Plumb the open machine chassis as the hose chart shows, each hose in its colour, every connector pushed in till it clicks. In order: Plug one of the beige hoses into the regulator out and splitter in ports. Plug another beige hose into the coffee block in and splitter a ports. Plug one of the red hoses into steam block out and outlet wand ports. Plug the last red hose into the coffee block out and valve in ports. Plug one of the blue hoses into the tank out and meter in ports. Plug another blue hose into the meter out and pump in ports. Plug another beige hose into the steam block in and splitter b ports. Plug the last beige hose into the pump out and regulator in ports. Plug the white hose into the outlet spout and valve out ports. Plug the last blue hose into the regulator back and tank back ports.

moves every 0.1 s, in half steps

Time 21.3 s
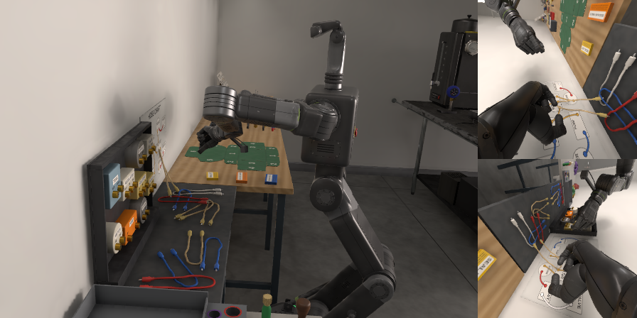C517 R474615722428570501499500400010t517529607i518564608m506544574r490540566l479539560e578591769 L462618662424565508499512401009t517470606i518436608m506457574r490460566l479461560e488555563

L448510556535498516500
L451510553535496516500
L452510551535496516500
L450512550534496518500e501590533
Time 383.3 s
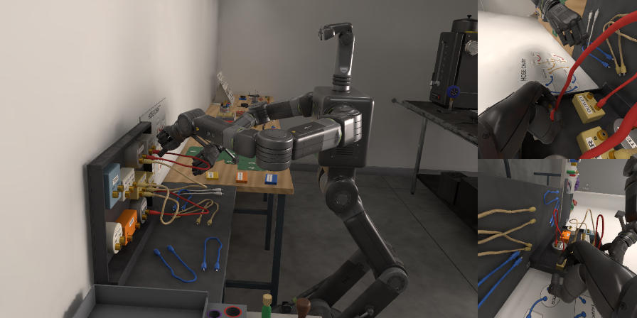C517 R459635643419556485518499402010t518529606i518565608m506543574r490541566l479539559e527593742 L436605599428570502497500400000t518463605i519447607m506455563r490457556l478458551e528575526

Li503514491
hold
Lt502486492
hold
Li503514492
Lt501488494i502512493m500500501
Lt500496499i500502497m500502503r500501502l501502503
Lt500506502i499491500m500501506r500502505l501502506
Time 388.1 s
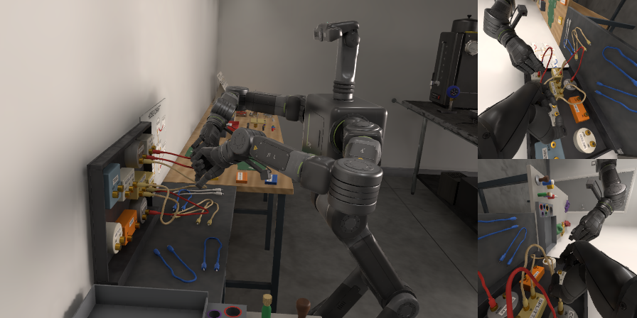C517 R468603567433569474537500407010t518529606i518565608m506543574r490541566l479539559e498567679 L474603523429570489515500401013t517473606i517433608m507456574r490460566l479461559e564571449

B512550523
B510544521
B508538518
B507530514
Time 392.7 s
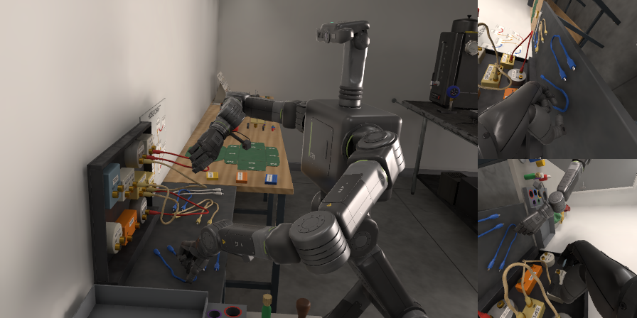C517 R469603557429570489515500401010t518529606i518565608m506543574r490541566l479539559e501570663 L471668512454588493514500401010t517471607i518436608m506457574r490460566l478461560e545596439

L503532500500510500500
L502522501
L502514501
hold
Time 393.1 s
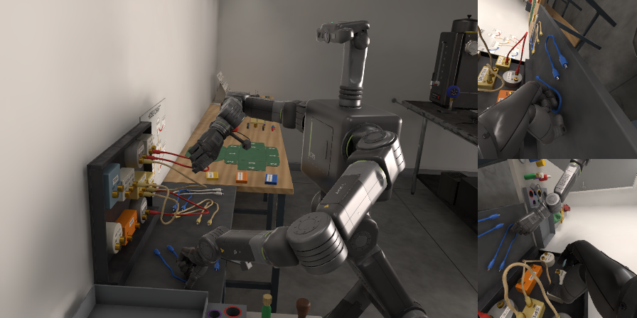C517 R469603557429570489515500401010t518529606i518565608m506543574r490541566l479539559e501570663 L471671512453588495510500401009t517471606i518436607m506457574r490460566l478461560e544598440

hold
hold
Lt500495500i500504501
hold
Li500505500
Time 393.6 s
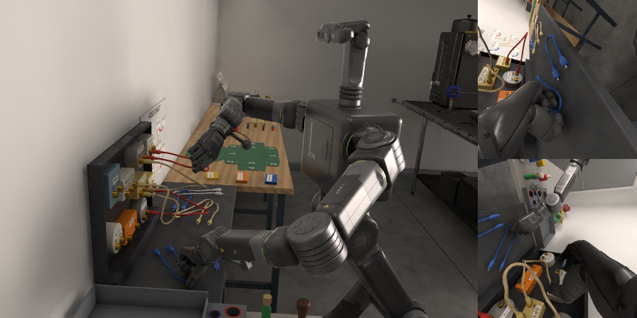C517 R469603557429570489515500401010t518529606i518565608m506543574r490541566l479539559e501570663 L471671513453588495510500401004t517467606i518439608m506457574r490460566l478461560e544598440

Lt500498500i500505500
hold
Lt500498500i500504501
Li500504501
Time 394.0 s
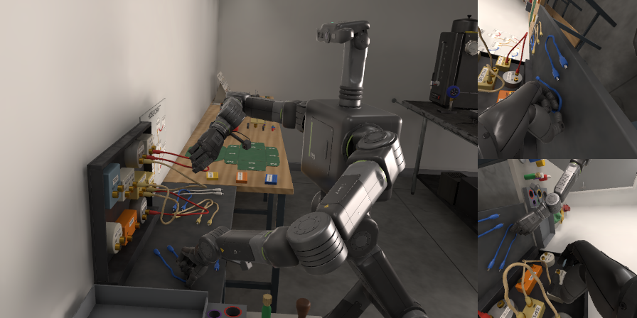C517 R469603557429570489515500401010t518529606i518565608m506543574r490541566l479539559e501570663 L471671513453588495510500401000t517464606i519444607m506457574r490460566l478461560e544598440

Lt500498500i500504501
Lt500497500i500504500
L504506495i500504500
Lt501497500
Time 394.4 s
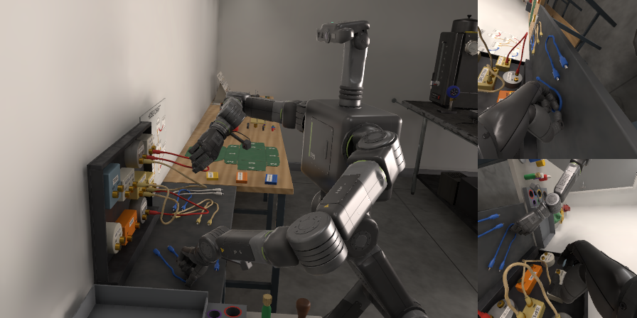C517 R469603557429570489515500401010t518529606i518565608m506543574r490541566l479539559e501570663 L471671513453588495510500401000t517463607i519446607m506457574r490460566l478461560e544598440

Lt501496500i501504500
L504506495t501495500
Lt501497498i501503499
Lt501491494i501509495m500500497r500500498l501499498
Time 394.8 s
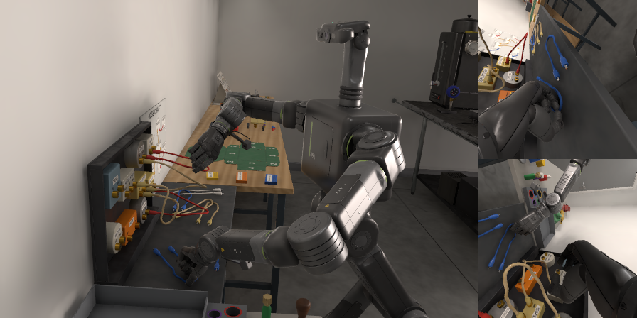C517 R469603557429570489515500401010t518529606i518565608m506543574r490541566l479539559e501570663 L471671512453588495510500401000t517462607i519447608m506457574r490460566l478461560e544598440

Lt502485490i502514491r500500497
L502498497t503483490i503515491m500500497r500500497l501500497
L502486497m500500497r500500497l500500497
L500468497i503515490m500500497r500500497
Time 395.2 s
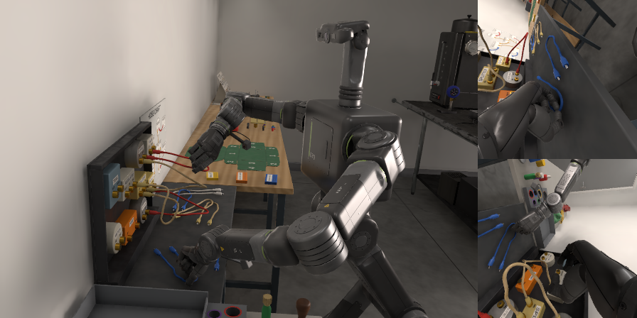C517 R469603557429570489515500401010t518529606i518565608m506543574r490541566l479539559e501570663 L471670512454588495510500401000t517462607i519447608m507456570r490460562l479461556e544597440

L499452502500498500500t503484490i503514490m500500497r500500497l500500498
L499438504501492498500t502489494i502510494m500500497r500500497l501499498
L498422509504486495500t502491495i502508495m500500497l501499498
L494410511506482492500m500500497r500499497l500499498e493464492
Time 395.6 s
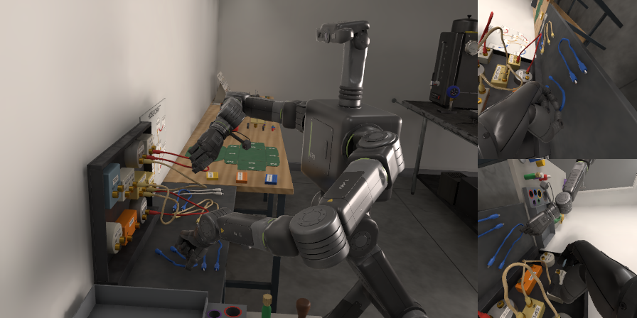C517 R469603557429570489515500401010t518529606i518565608m506543574r490541566l479539559e501570663 L470656513456590493517501402000t518462608i521447609m507456566r491460559l479460553e545593438

L491406516509478492500m500500497l500500498e488462496
L490410520509476492500m500499498l500499498
L487410525509474492500r499499499l500499499
L483412530509474492500m500499499
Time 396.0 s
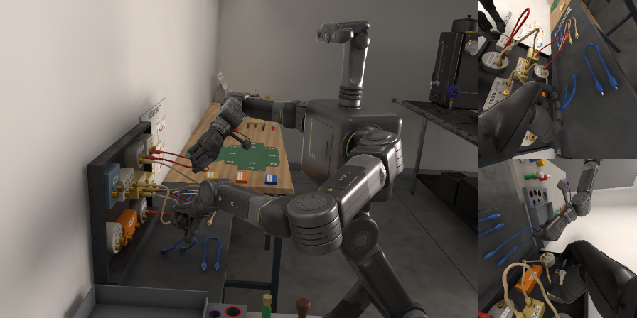C517 R469603557429570489515500401010t518529606i518565608m506543574r490541566l479539559e501570663 L468638517463593492534506406000t519462607i523448608m507456563r490459557l479458551e542586438

L483414537509474492500r499498499
L479418542510476493500
L477422545509478494500
L475430547508482496500
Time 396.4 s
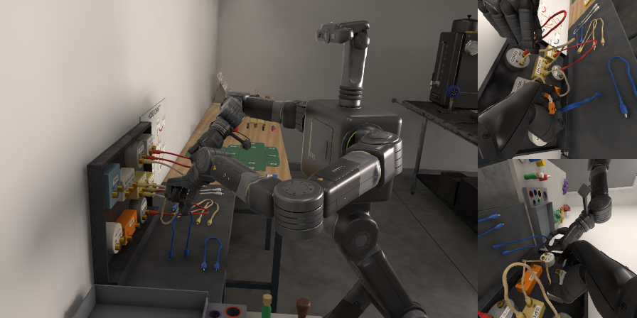C517 R469603557429570489515500401010t518529606i518565608m506543574r490541566l479539559e501570663 L463622526469595493550510414000t519462607i523448608m507455563r490458556l478458551e534581443

L478440543505488496500e461470536
L483454537504494498500e469470529
L486464529e477482525
L494480518e484492518
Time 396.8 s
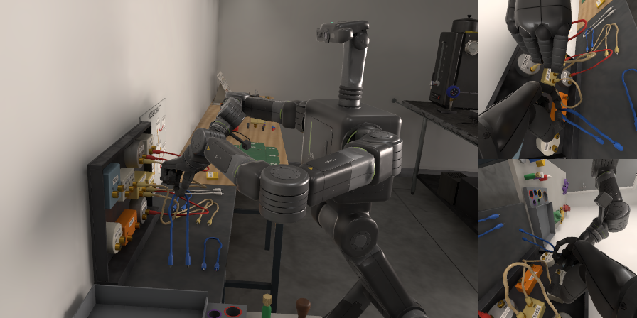C517 R469603557429570489515500401010t518529606i518565608m506543574r490541566l479539559e501570663 L459613533471595494554511416000t519462607i523448608m507455563r490457556l478458551e527576449

L498488506
hold
hold
L503498500
